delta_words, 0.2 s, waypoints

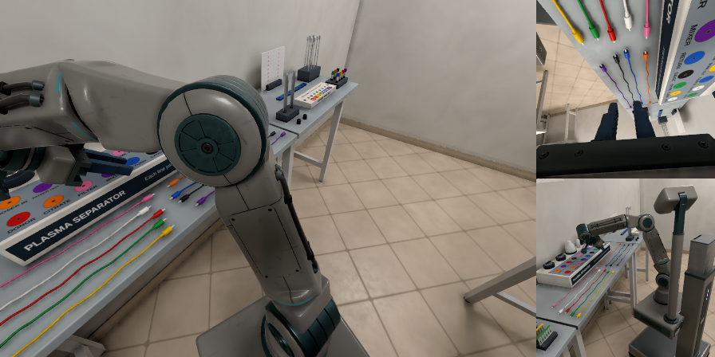R -302 273 327, 45 70 55, -71 -10 70, 21. Base. Camera 451, 0 69 73, 100 0 0

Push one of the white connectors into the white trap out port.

R left 32 down 6 near 1 ccw 6 tipright 3 B500500500
